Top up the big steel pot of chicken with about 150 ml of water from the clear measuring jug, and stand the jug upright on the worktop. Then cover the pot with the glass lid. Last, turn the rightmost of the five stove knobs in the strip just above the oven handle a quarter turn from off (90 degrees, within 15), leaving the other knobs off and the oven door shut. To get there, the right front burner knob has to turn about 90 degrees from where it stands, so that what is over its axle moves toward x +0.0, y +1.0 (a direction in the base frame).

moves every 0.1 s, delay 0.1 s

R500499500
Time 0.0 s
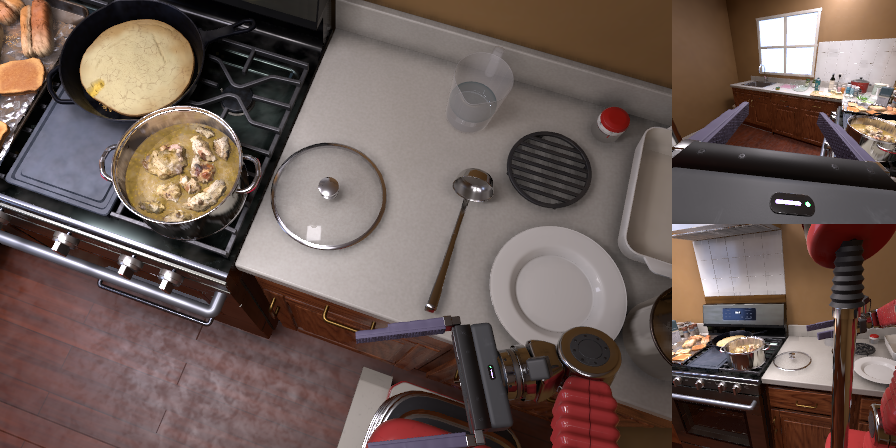C571 R510688257401507489490513599128

R501500503500501499500
R504502507499502498500
R509506516499503497500
R515509525498505496500
R523512535497506494500
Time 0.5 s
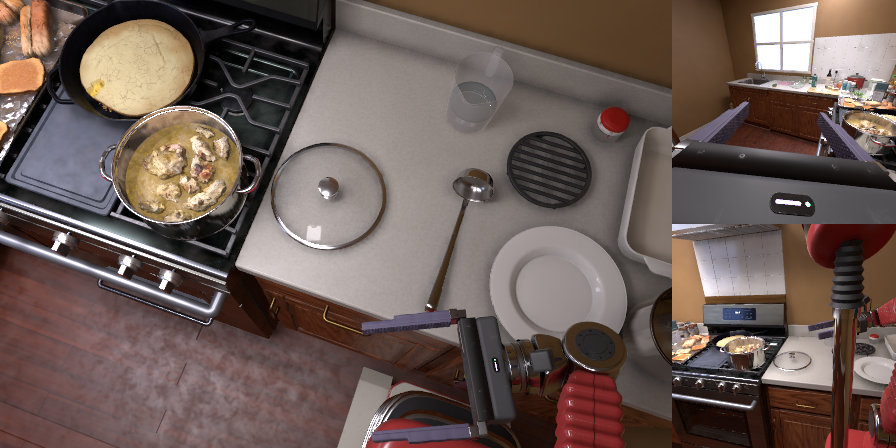C571 R512690262401510493494515599128

R529515540495507493500
R533516544495507494500
R534516544495507495500
R534517545495506495500
R533517544496505495500
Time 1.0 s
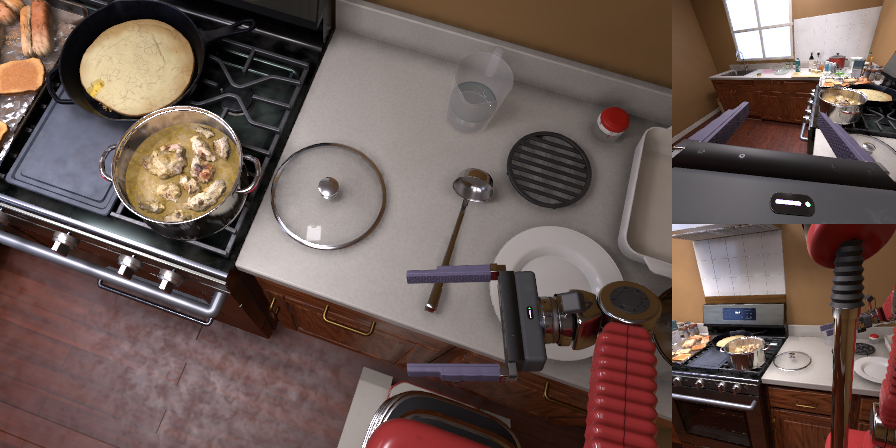C571 R530699286402521503508524597128

R533517545497505496500
R533516545498505496500
R532516545498505496500
R532516545499505496500
R532516545500505497500
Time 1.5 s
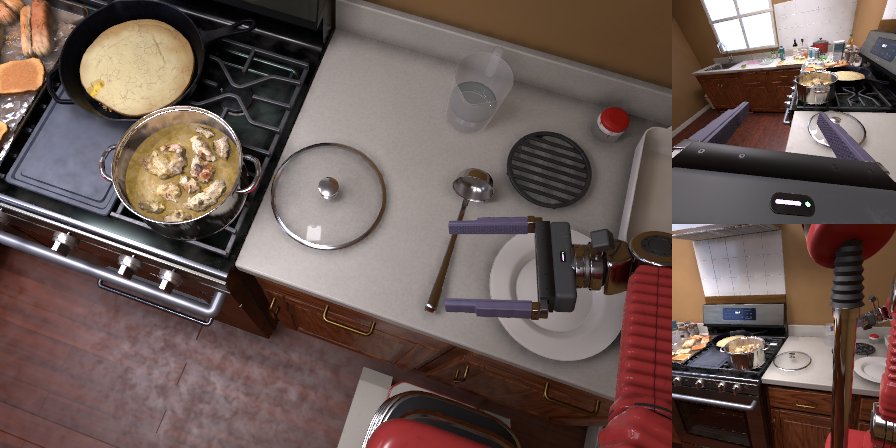C571 R545707307404527509517527595128

R533516545501505497500
R533516545501505496500
R533516545501505496500
R532516545502505496500
R532516546503506496500
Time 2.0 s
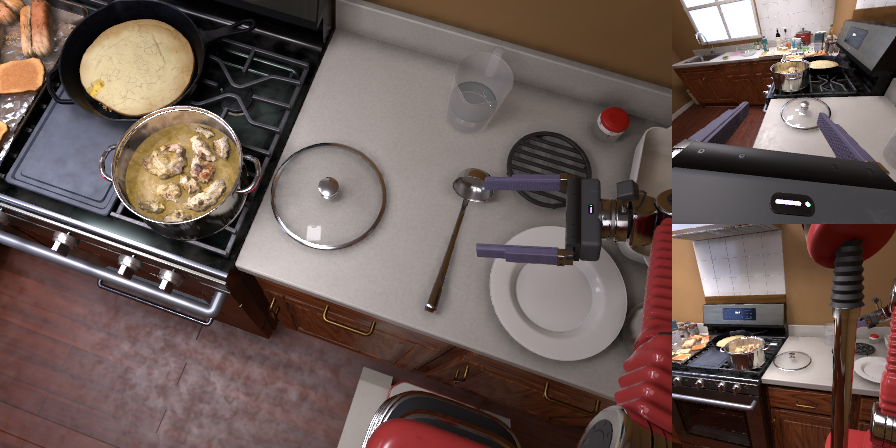C571 R563716330407533516526525593128

R532516546504506496500
R532516546504506496500
R532516546504506496500
R531517547505506496500
R530518547505506496500
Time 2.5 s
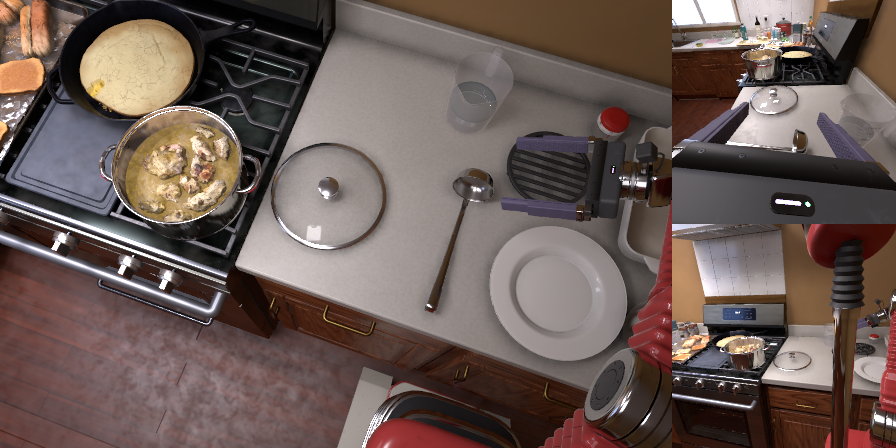C571 R580725354412539527535517592128

R528519548505506496500
R526520548506507496500
R524522549506507496500
R519524548506506496500
R512528548505505497500
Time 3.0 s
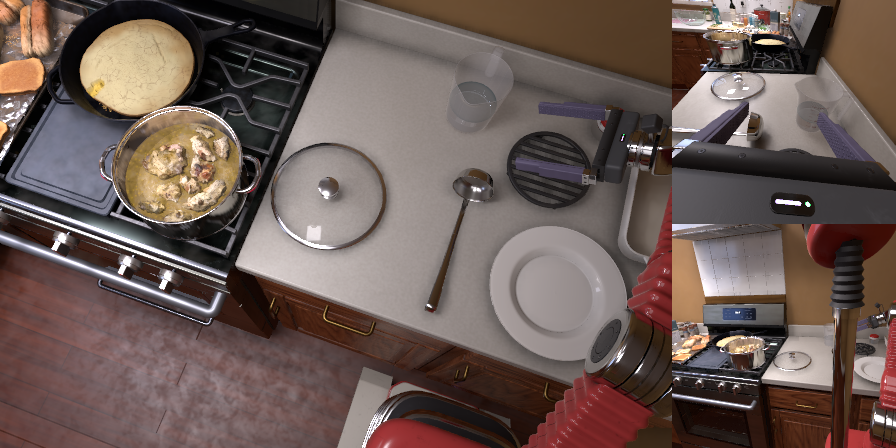C571 R594737379418542538545506589128

R503528542504503498500
R494527533503501499500
R489520523502500499500
R490512514
R494505507501500500500
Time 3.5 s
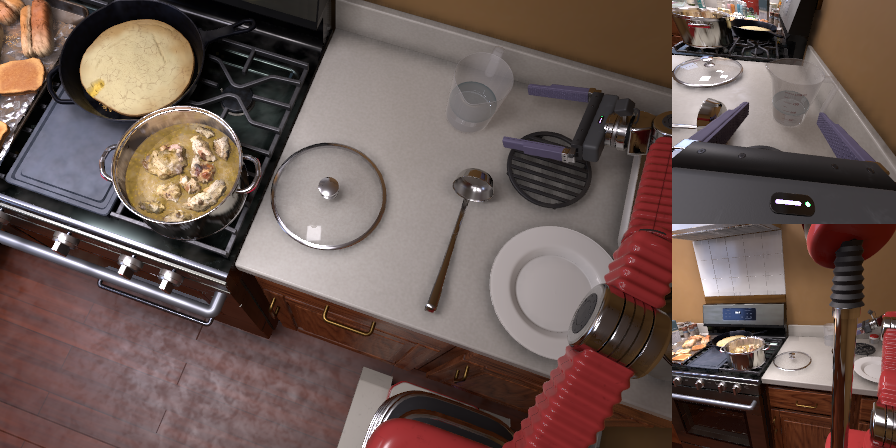C571 R594750397420543542547501588128

hold
hold
hold
hold
hold
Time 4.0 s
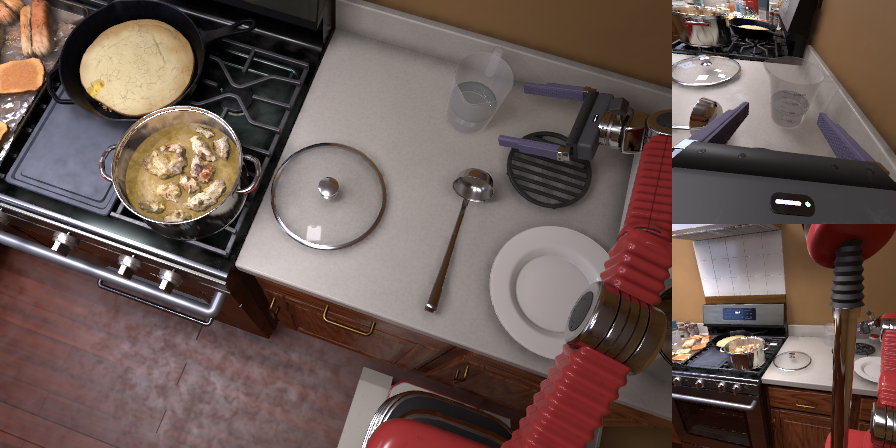C571 R593751398420542542547500588128

hold
R500498499
R500497499
hold
hold
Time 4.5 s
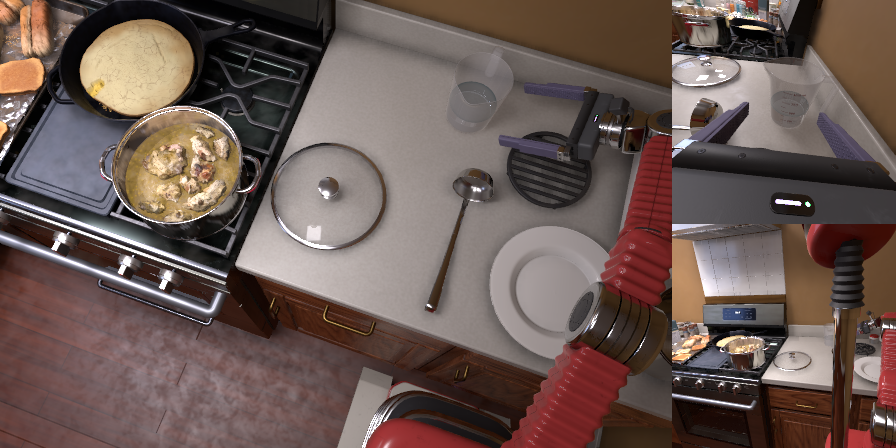C571 R593751398420542542547500588128

R499499500
R497500504
R493501508
R486505515500499500500
R479508520500498500500
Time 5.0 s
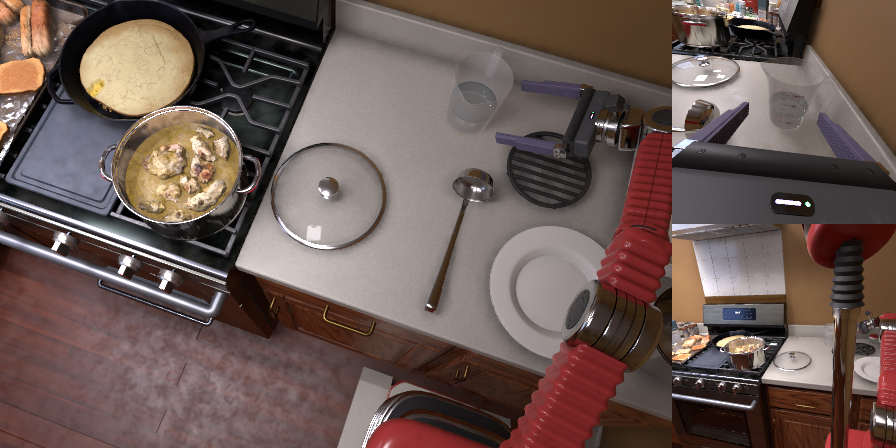C571 R590752401420542542546500589128

R470514521500498500500
R465516519
R467515516
R474512513
R480509510
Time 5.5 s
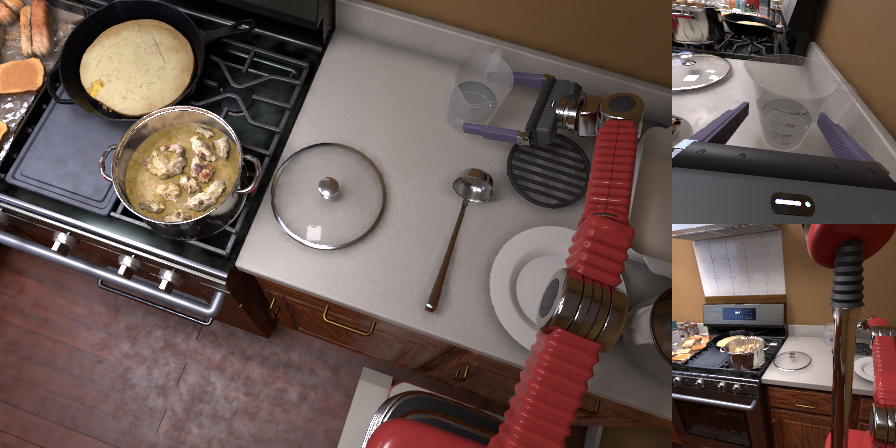C571 R574760411419542540544500590128

R483508508
R486505506
R490503504
R495501502
hold
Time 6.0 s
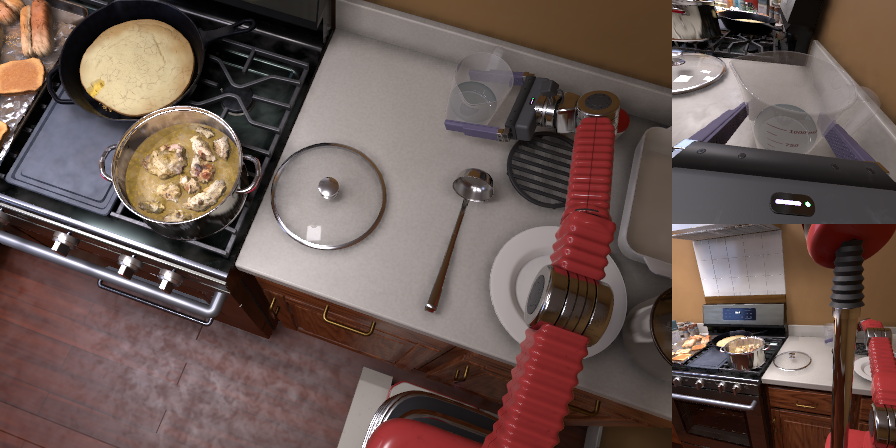C571 R568763414419542540545500590128

R499499500
R499499500500500500460
R500499500500500500460
R500498499500500500460
R500498499500500500460
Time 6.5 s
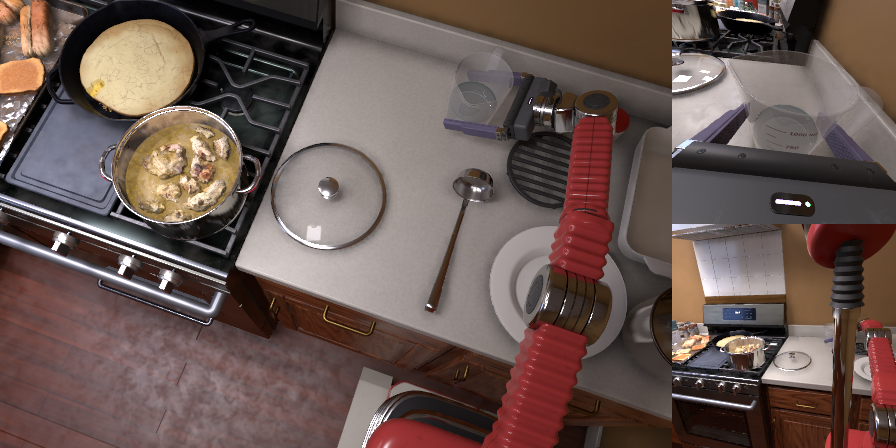C571 R568763414419542540545500589120

R500498499500500500460
R500498499500500500490
R500498499500500500490
R500498500500500500490
hold
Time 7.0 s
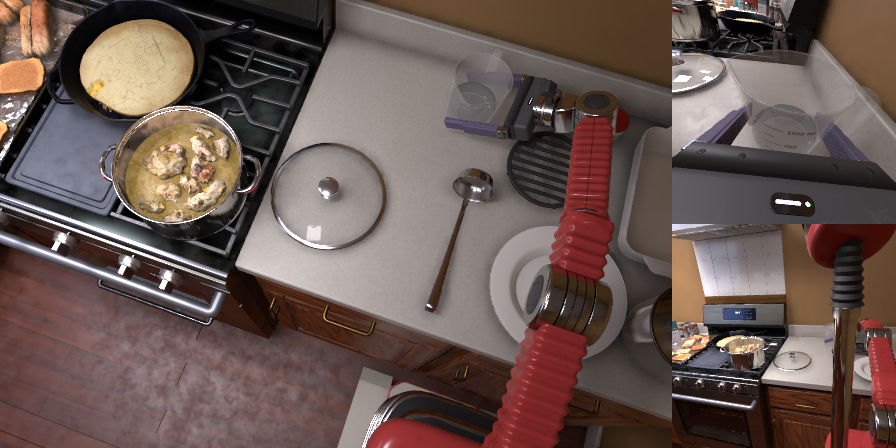C571 R568763414419542540545500589116

hold
hold
hold
R500498499
hold
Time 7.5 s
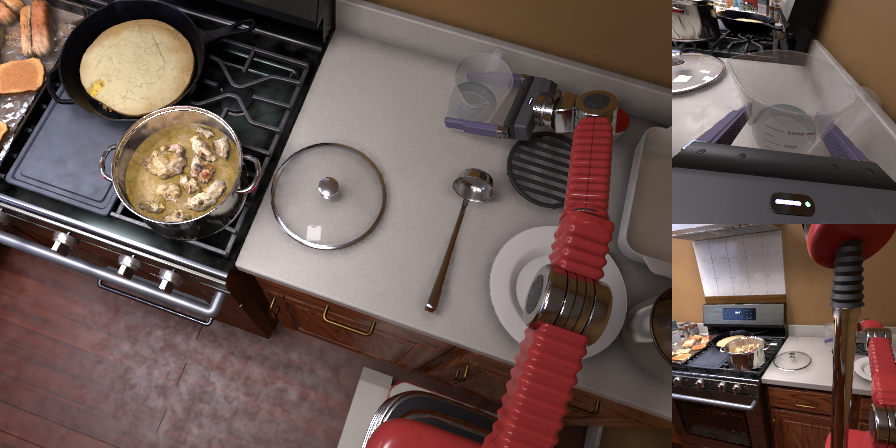C571 R568763414419542540545500589116

hold
R499493499
R499486499
R498474499500501500500
R498464500
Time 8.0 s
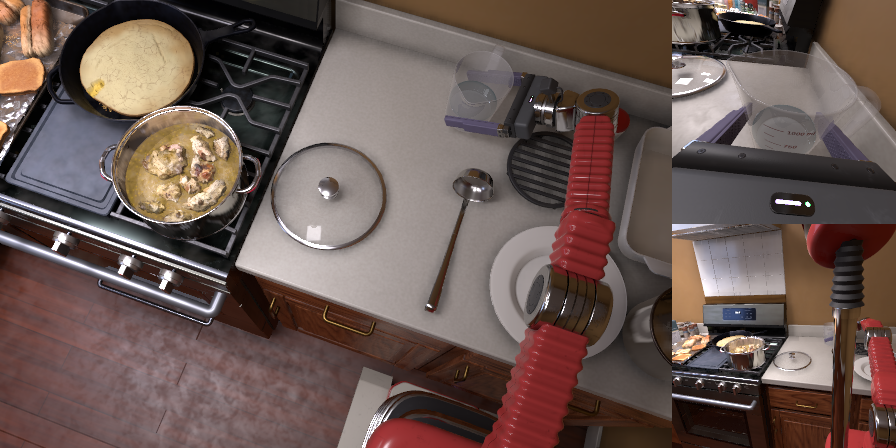C571 R568761414419542540545500589116

R496452500501502499500
R494446499501503499500
R489443498501503500500
R483447497500502500500
R474451496
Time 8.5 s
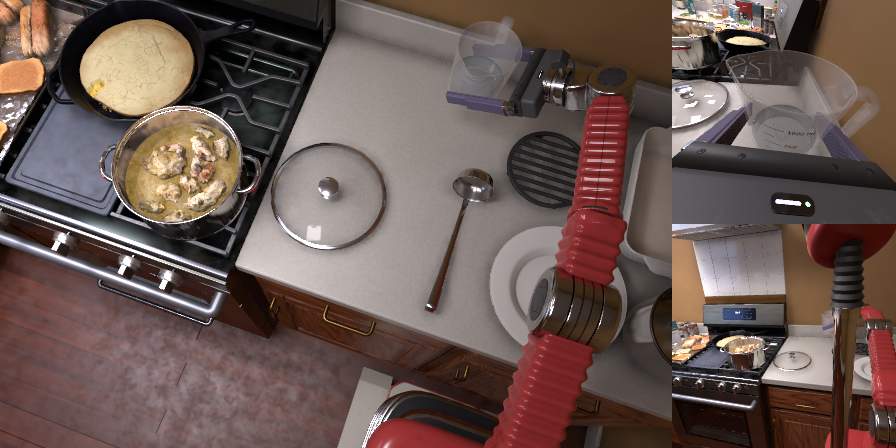C571 R564736413421542544549500587116

R465456494500499500500
R457465493500497500500
R452473492500495500500
R448482491501494500500
R446489490501493500500
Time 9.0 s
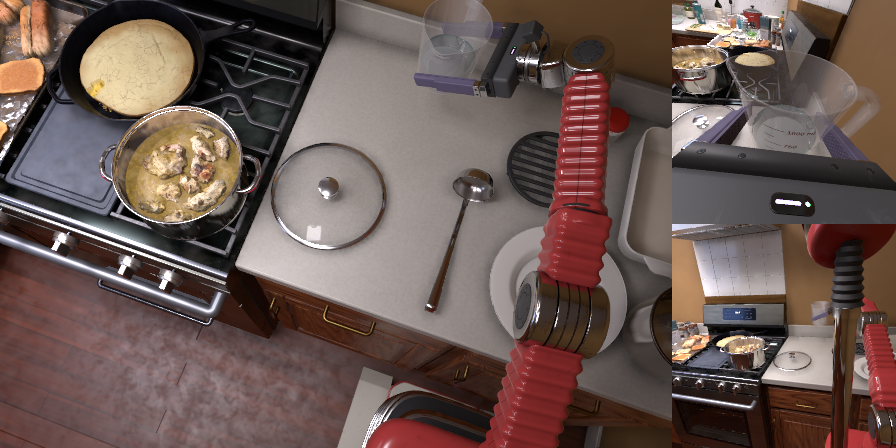C571 R540718410419543539544500590116

R445493490500493500500
R445496490500493500500
R445498490500494500500
R445498489500494500500
R445497489500495500500
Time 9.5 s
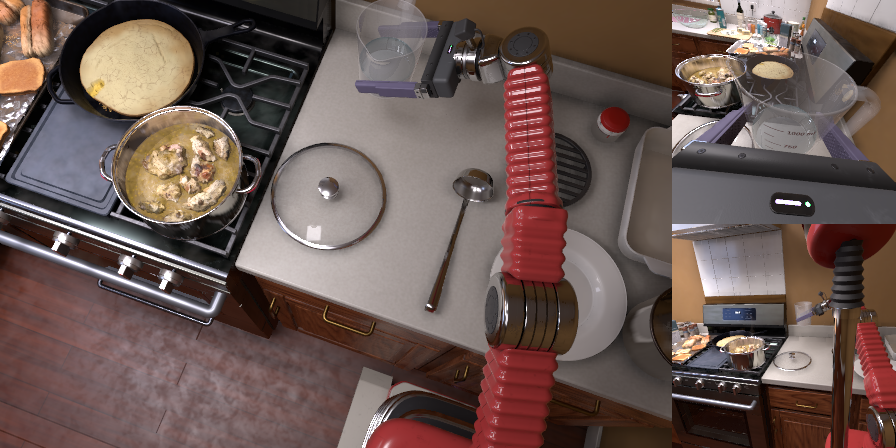C571 R514717405415543531534500594116

R446497490500496500500
R446497490500496500500
R446498491500497500500
R446498491500498500500
R446497491
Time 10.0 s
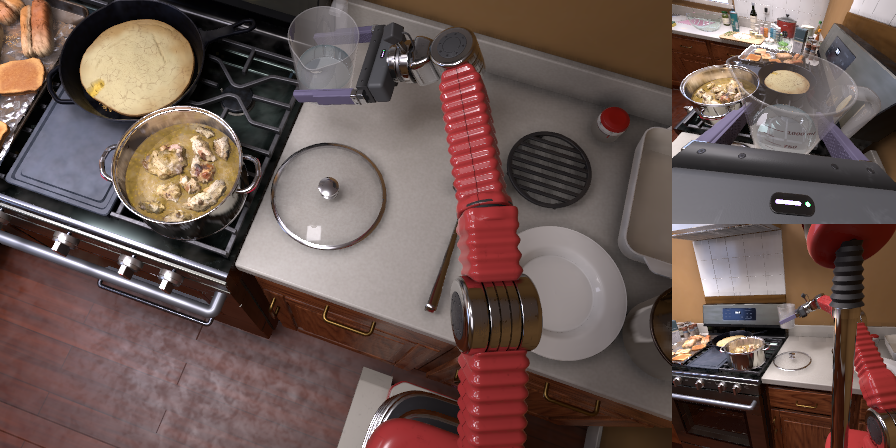C571 R485717401413543524527500596116

R446497491501499500500
R446497491
R446498492500501500500
R446497492500502500500
R446497492500503500500
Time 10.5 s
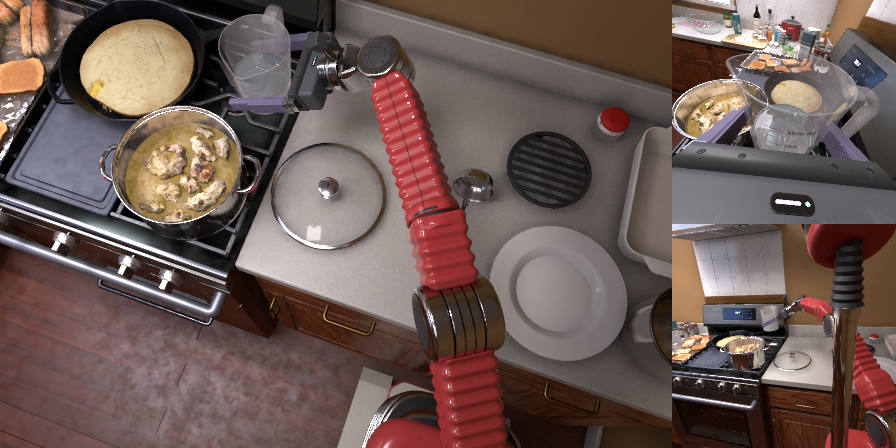C571 R454717396413543525527500596116

R448497493500503500500
R455498494500503500500
R463498495501503501500
R475497496501503501500
R484497496
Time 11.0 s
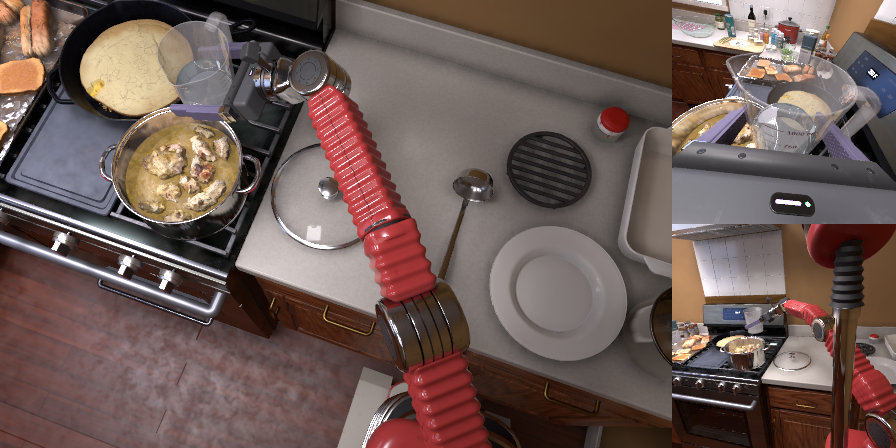C571 R432717393414542529532500595116

R494497498500501500500
hold
hold
hold
hold
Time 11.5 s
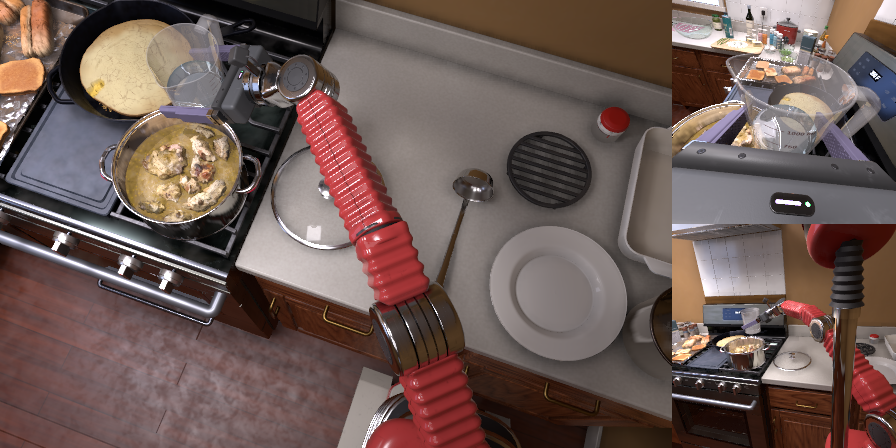C571 R430717393414542530533500594116

R501498502503500499500
R502499505506500497500
R503500508510500496500
R504501510513500495500
R504501511516500495500
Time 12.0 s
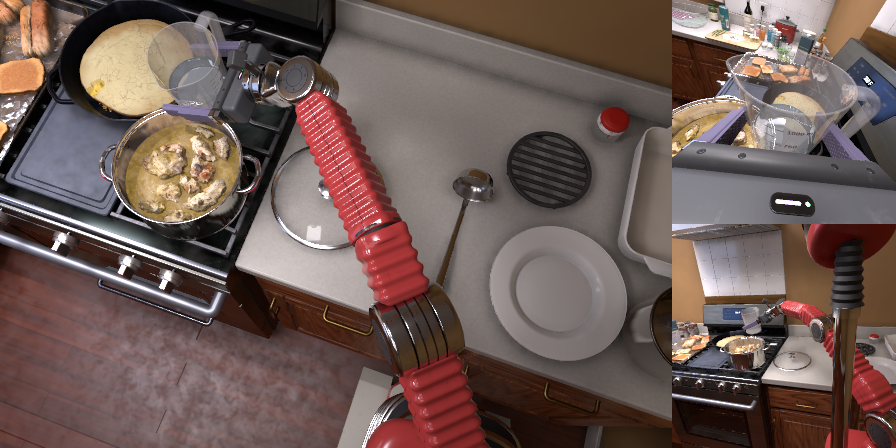C571 R431718396417542535533486593116

R504501512517500494500
R504500511518500494500
R504499510518501493500
R504499509518501493500
R504500508517500493500
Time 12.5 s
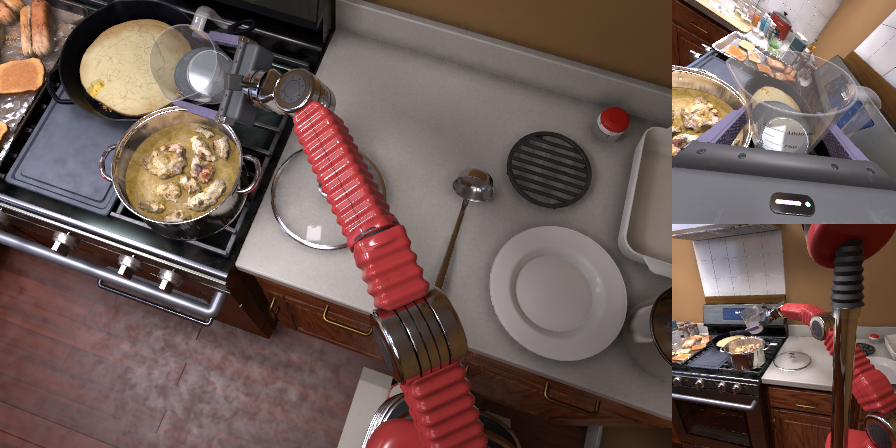C571 R433719402421538548530456585116

R503500507517499494500
R502499505516500495500
R501500503515500495500
R501500502515500494500
R501498502514500494500
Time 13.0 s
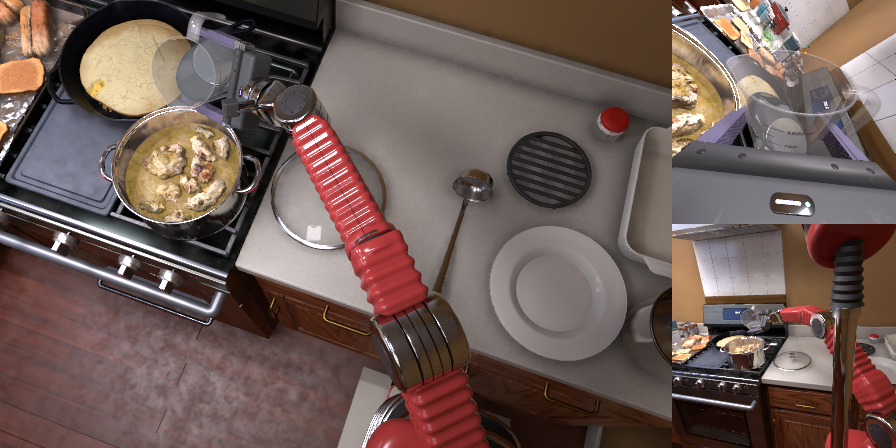C571 R434720406424530559523429566116

R501496501512500495500
R501495500510500496500
R501496499508500497500
R501495499506500498500
R500495499505500498500
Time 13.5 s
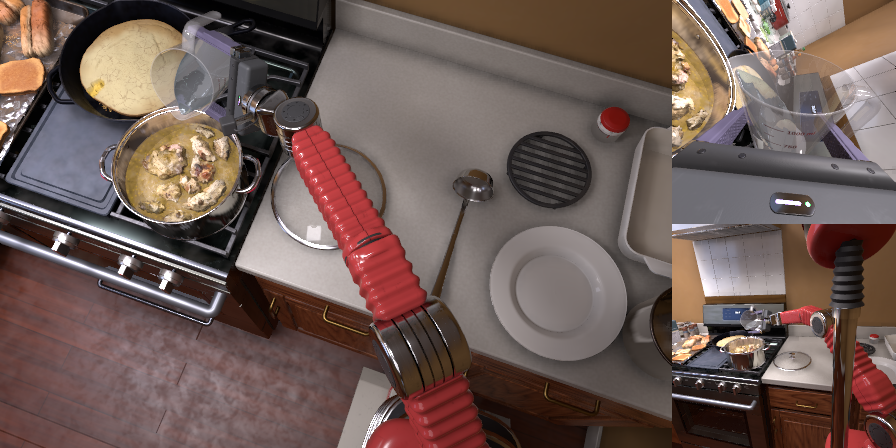C571 R434719406426524563518417553116

R499495499506500498500
R499495498506500498500
R500495498506500498500
R500494498506500498500
R500496499505500498500
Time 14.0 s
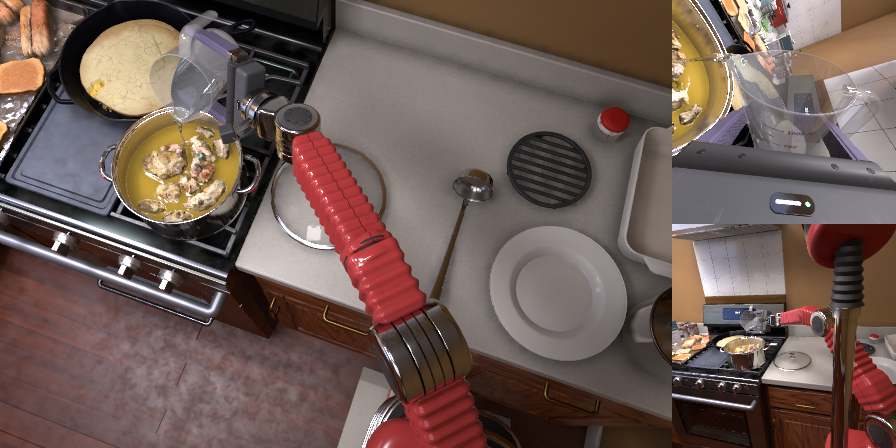C571 R434718406427519566515411543116

R500496499505500498500
R500496499504499499500
R499496498503499499500
hold
hold
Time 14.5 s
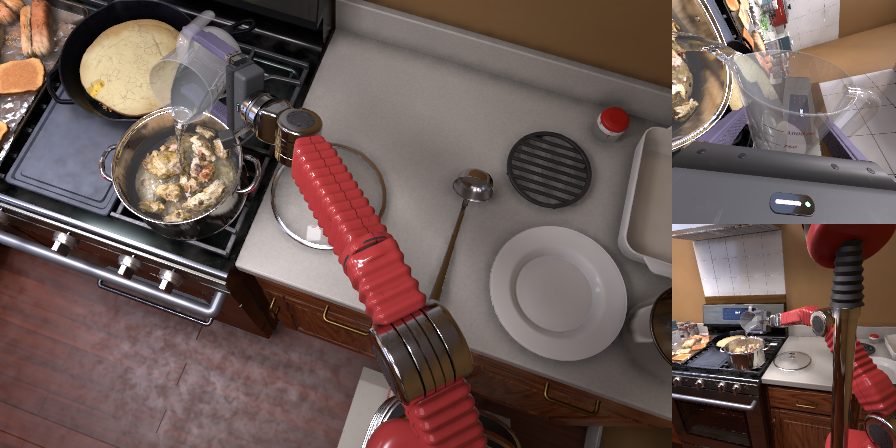C571 R434717405427517566513408537116

hold
hold
hold
hold
hold
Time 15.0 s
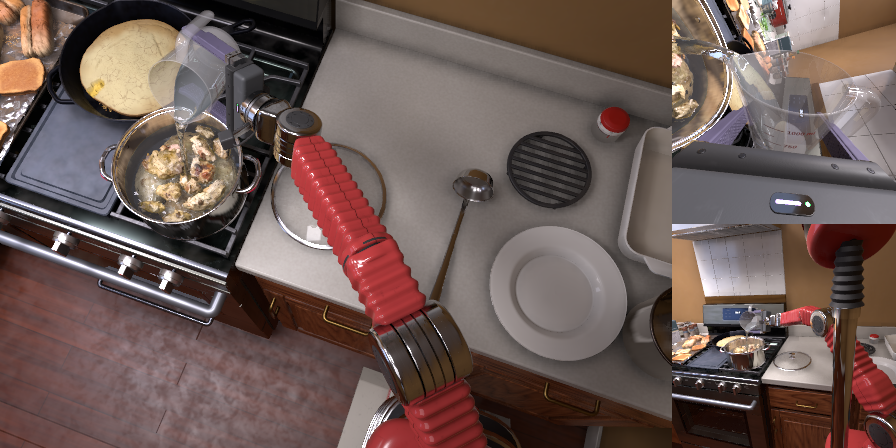C571 R434717405427517566513408538116

hold
hold
hold
hold
hold
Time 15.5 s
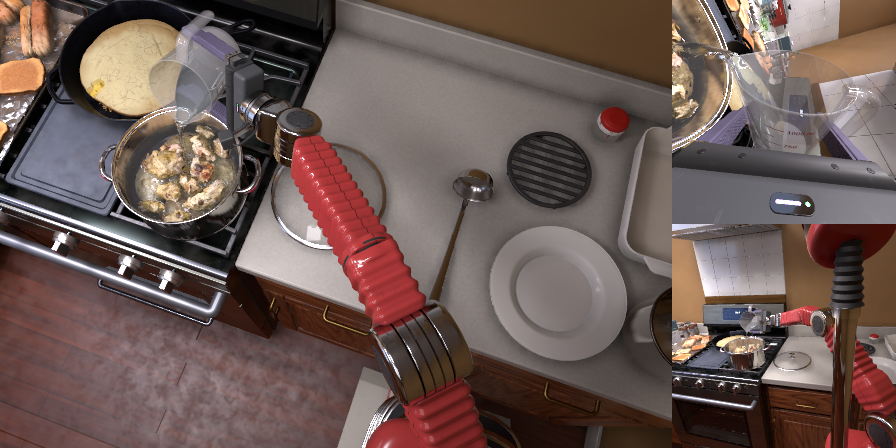C571 R434717405427517566513408538116

hold
hold
hold
hold
hold
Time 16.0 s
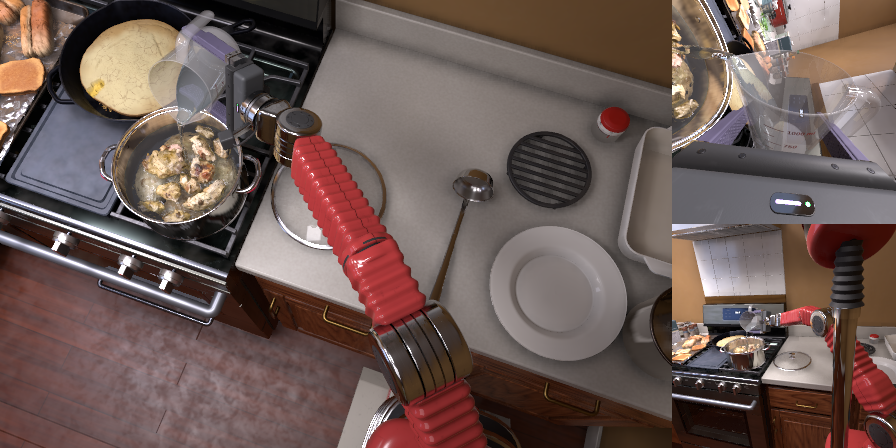C571 R434717405427517566513408538116

hold
hold
hold
hold
hold
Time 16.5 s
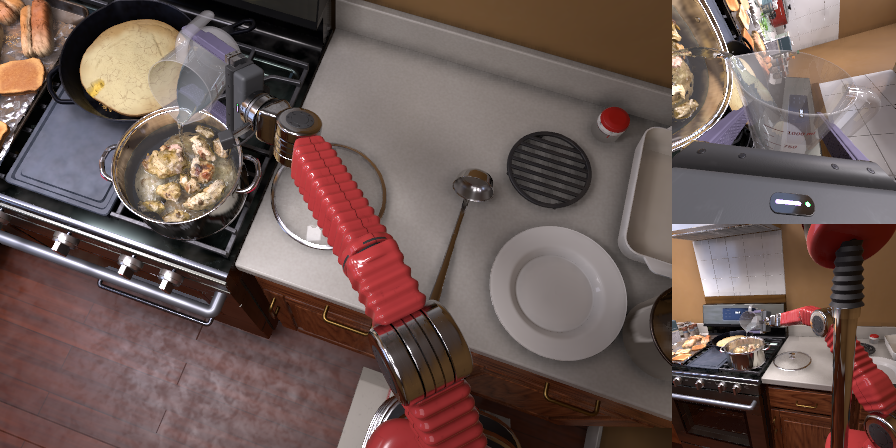C571 R434717405427517566513408538116

hold
hold
hold
hold
hold
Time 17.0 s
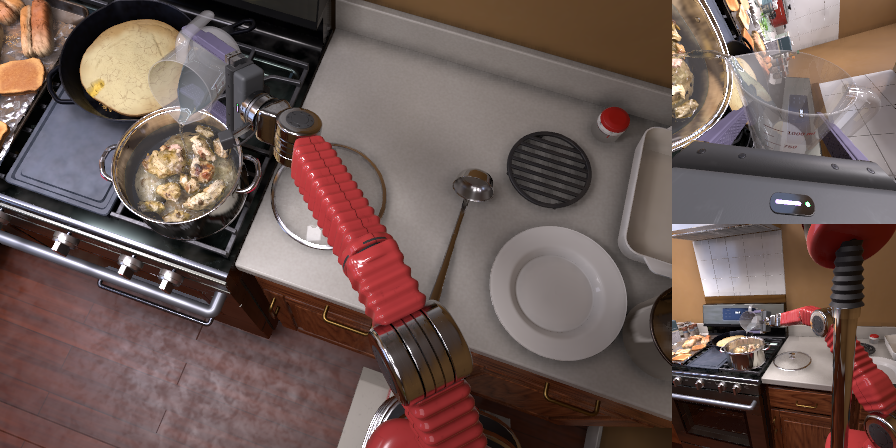C571 R434717405427517566513408538116

hold
R500500500496500501500
R501502501492500503500
R501504501488500505500
R500505500485500506500
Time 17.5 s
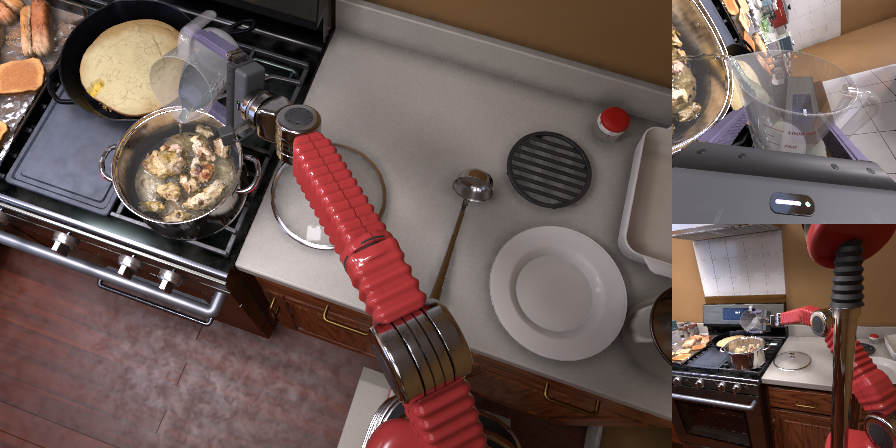C571 R434718406427520565516412545116

R500503500483501506500
R500502499483501506500
R499500497483500506500
R499498496482500506500
R499495495482500506500
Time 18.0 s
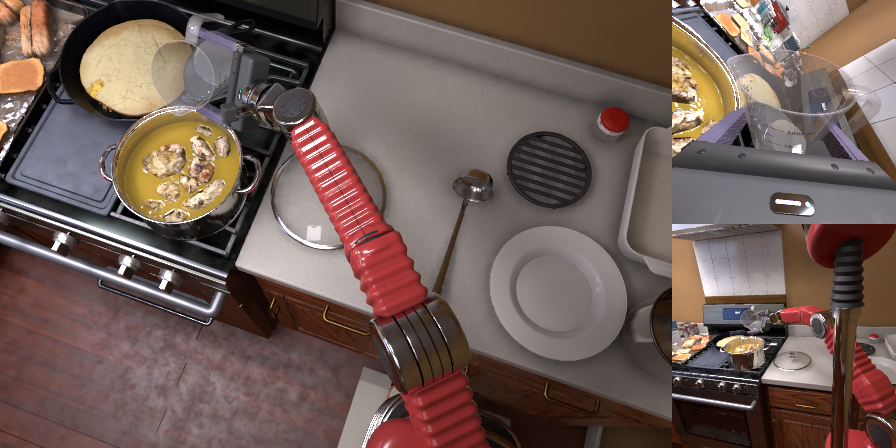C571 R434720405424532556525435571116

R498495494482500507500
R497495492483500507500
R497495491483500506500
R497494490483500506500
R496496489482500506500
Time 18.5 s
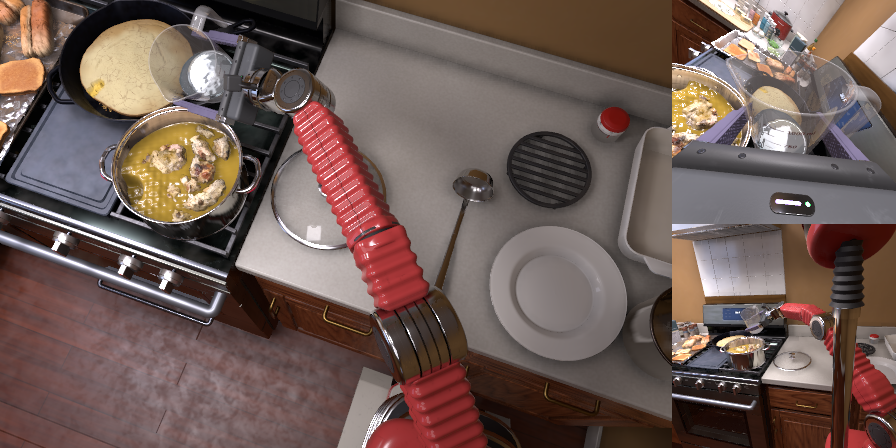C571 R433719401420540544531464588116

R496496488482501507500
R496495487483500506500
R496494488485500505500
R496495490488500504500
R497495493492500504500
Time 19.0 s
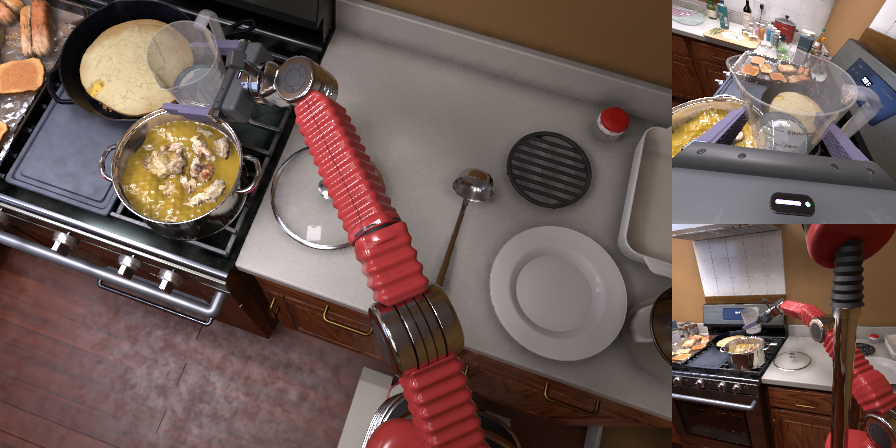C571 R430717395416543533533494594116

R498496495495500503500
R499497497497500501500
hold
hold
hold
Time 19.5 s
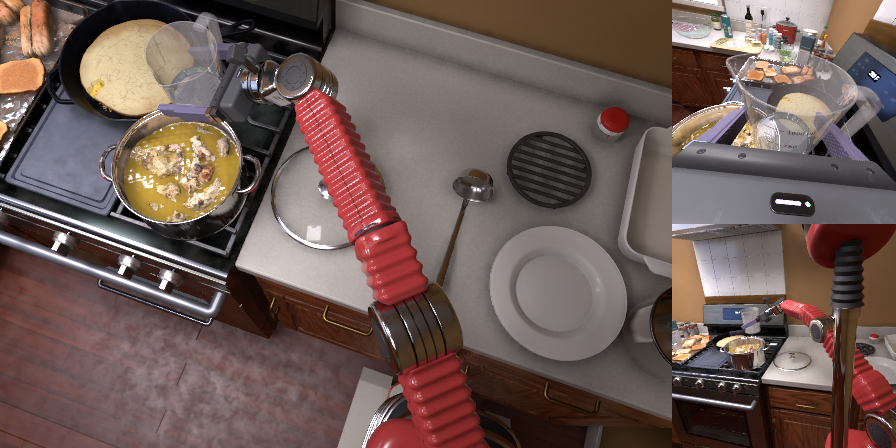C571 R430717394415543530533500594116

hold
R505497500
R511496501500499500500
R522496502500498500500
R531498504500497500500
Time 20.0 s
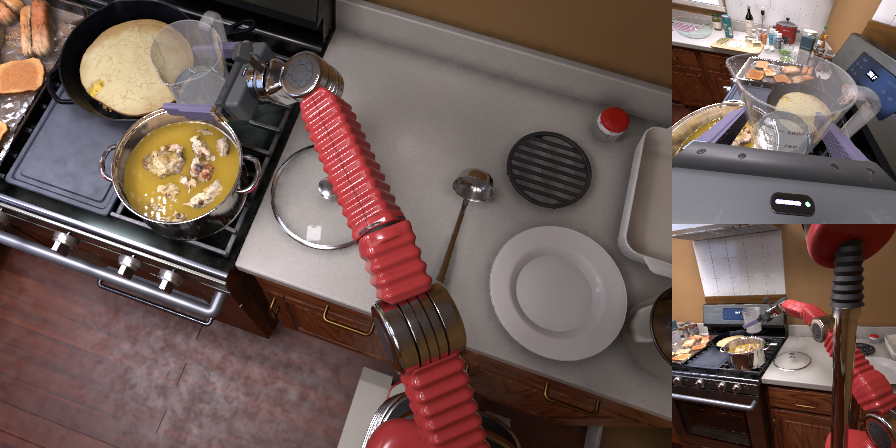C571 R433716394414543530533500595116

R542498505500496501500
R549499506500496500500
R553498506500497500500
R553499506500498500500
R553499506500498500500
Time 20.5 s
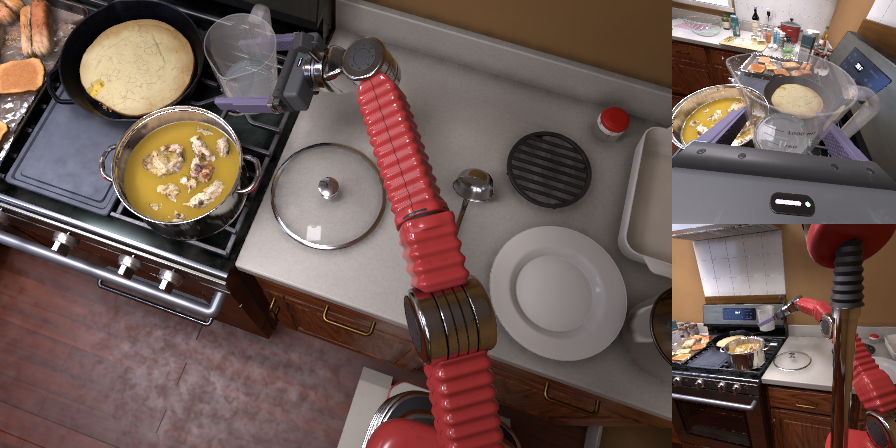C571 R456716397413542525527500596116

R554498507
R554499507
R554499507500501500500
R553498507500502500500
R553497508500502500500
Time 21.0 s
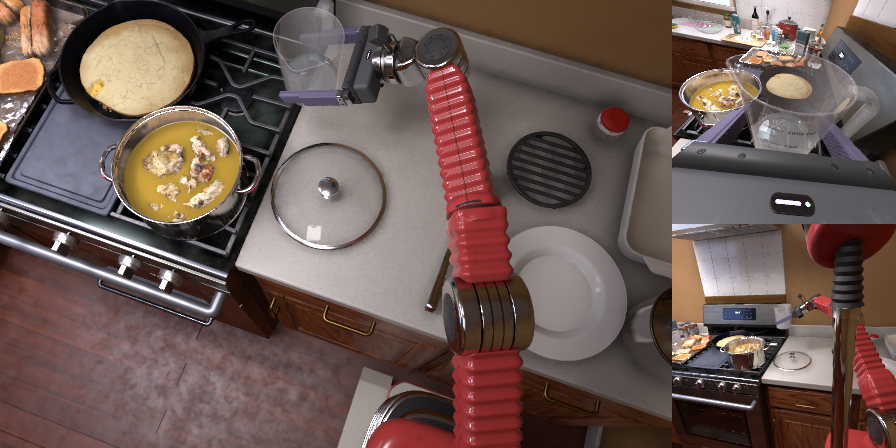C571 R487717401413542525527500596116

R554499508500503500500
R554499508500504500500
R554498508500505500500
R554498509500505499500
R554499509500505499500
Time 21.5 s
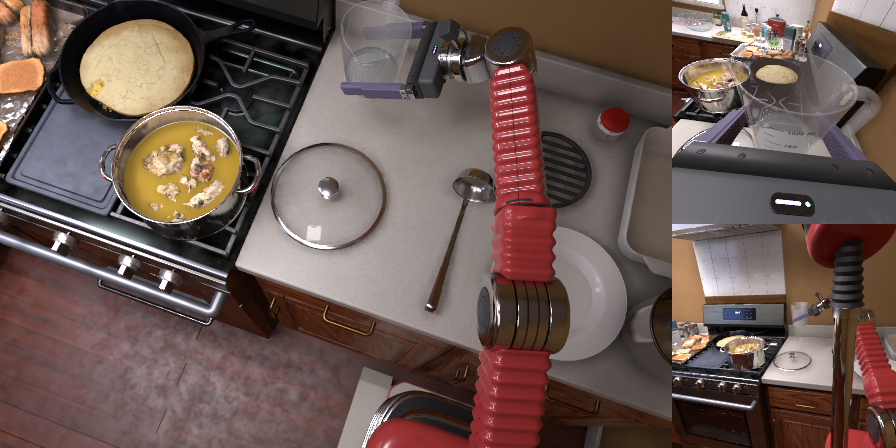C571 R513717405414542530533500594116

R554499508500506500500
R554500508500507500500
R554502508500507500500
R552508509500506500500
R551514508500506500500
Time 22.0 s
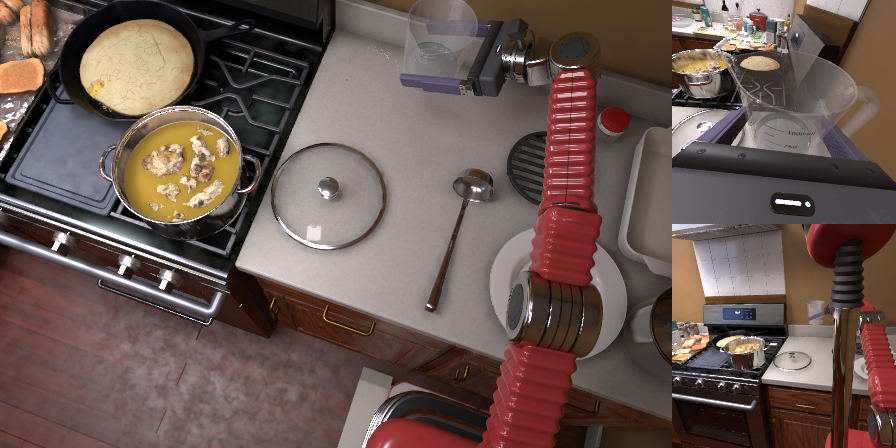C571 R541718410418542539544500590116

R547523507500505500500
R542530506
R533539505500501500500
R525544503
R517548501501499500500
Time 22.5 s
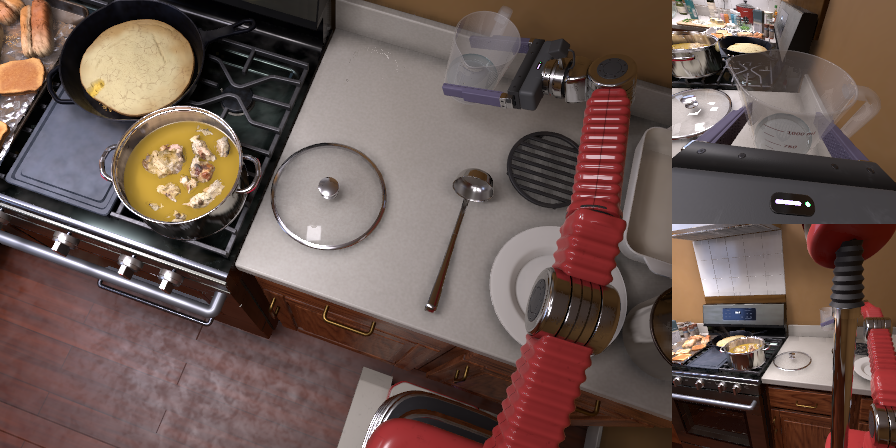C571 R563734414420542544548500588116

R511550500500498499500
R506545499500497500500
R503538499
R502528499500499500500
R501519499500499499500
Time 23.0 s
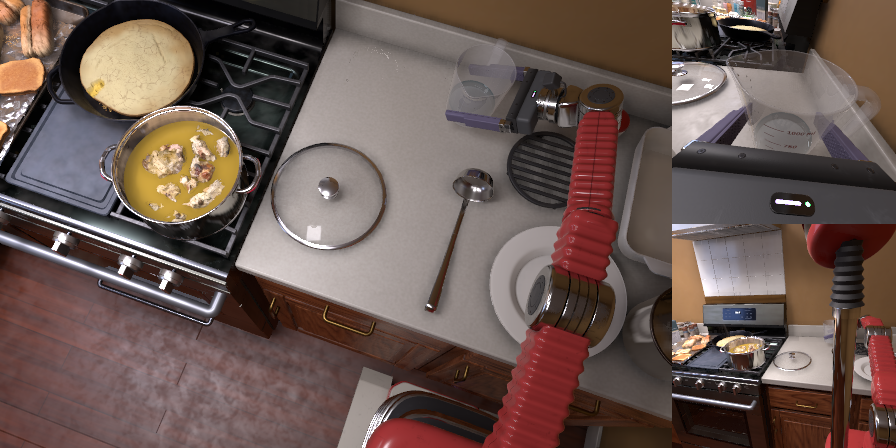C571 R567759414419541541545500589116

R501512499
R501508500
hold
R500500499
hold
